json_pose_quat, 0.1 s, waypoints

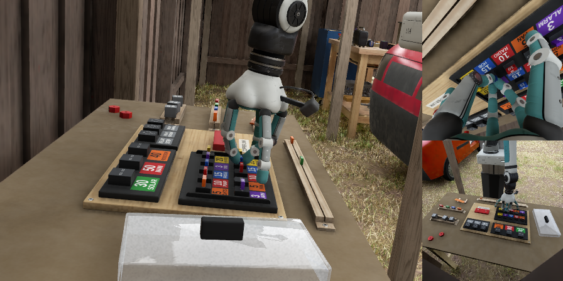R 514 205 905, 14 0 -99, 99 -4 14, 2, tips 0 -6 145, 89 -29 145, 5 9 146, -7 10 146, -88 -29 145. Base. Camera 592 1028 1153, -3 -96 -26, -100 0 8
{"arm": {"position": [0.514, 0.205, 0.905], "rotation": [0.049, 0.720, 0.690, 0.049], "gripper": 0.002, "thumb": [0.000, -0.006, 0.145], "index": [0.089, -0.029, 0.145], "middle": [0.005, 0.009, 0.146], "ring": [-0.007, 0.010, 0.146], "little": [-0.088, -0.029, 0.145]}, "base": [0.000, 0.000, 0.000]}

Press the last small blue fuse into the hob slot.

{"arm": {"position": [0.512, 0.204, 0.899], "rotation": [0.048, 0.720, 0.691, 0.046], "gripper": 0.005, "thumb": [0.000, 0.009, 0.135], "index": [0.090, -0.029, 0.145], "middle": [-0.004, -0.005, 0.136], "ring": [0.002, -0.004, 0.137], "little": [-0.089, -0.029, 0.145]}}
